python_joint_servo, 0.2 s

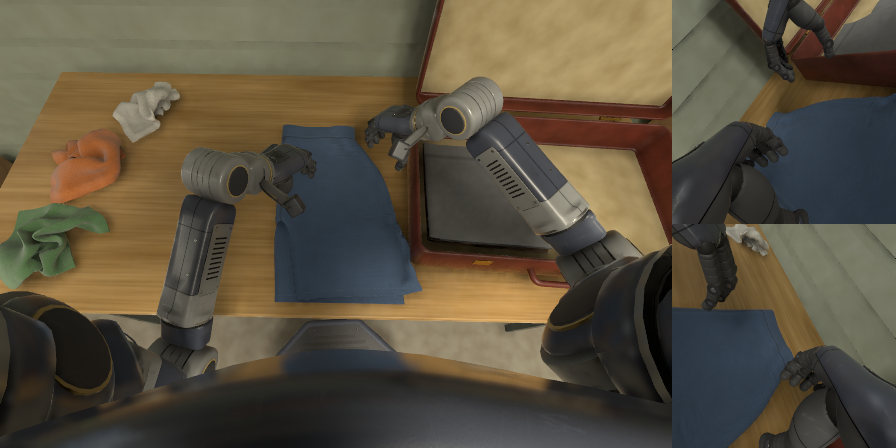R joints 53 45 -79 101 46 -69 0, 494 -129 948, 0 -1 -100, 80 60 0, 65, tips 15 7 124, 21 87 125, 4 87 125, -12 88 121, -27 89 109. L joints 32 6 -49 114 15 -78 -14, 427 59 936, 6 -4 -100, -82 57 -7, 66, tips 15 -7 124, 21 -87 125, 4 -87 125, -13 -88 121, -27 -89 109. Torso joints 656. Base. Head -3 66. Camera 93 -4 1494, 41 -2 -91, -5 -100 0
right.servo_j([0.930, 0.789, -1.378, 1.766, 0.797, -1.200, 0.005])
right.gripper.move(0.065)
right.move_thumb(0.015, 0.007, 0.124)
right.move_index(0.021, 0.087, 0.125)
right.move_middle(0.004, 0.087, 0.125)
right.move_ring(-0.012, 0.088, 0.121)
right.move_little(-0.027, 0.089, 0.109)
left.servo_j([0.552, 0.112, -0.857, 1.989, 0.269, -1.365, -0.238])
left.gripper.move(0.066)
left.move_thumb(0.015, -0.007, 0.124)
left.move_index(0.021, -0.087, 0.125)
left.move_middle(0.004, -0.087, 0.125)
left.move_ring(-0.013, -0.088, 0.121)
left.move_little(-0.027, -0.089, 0.109)
torso.move(0.656)
base.move(0.000, 0.000, 0.000)
head.move(-0.050, 1.151)

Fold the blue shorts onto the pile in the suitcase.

right.servo_j([0.953, 0.713, -1.433, 1.816, 0.663, -1.205, 0.110])
right.gripper.move(0.070)
right.move_thumb(0.015, 0.004, 0.124)
right.move_index(0.021, 0.088, 0.125)
right.move_middle(0.004, 0.089, 0.125)
right.move_ring(-0.013, 0.090, 0.121)
right.move_little(-0.028, 0.091, 0.108)
left.servo_j([0.556, 0.106, -0.847, 1.941, 0.241, -1.325, -0.225])
left.gripper.move(0.070)
left.move_thumb(0.015, -0.005, 0.124)
left.move_index(0.021, -0.089, 0.125)
left.move_middle(0.004, -0.090, 0.125)
left.move_ring(-0.013, -0.089, 0.121)
left.move_little(-0.027, -0.091, 0.108)
base.move(0.000, 0.000, -0.001)
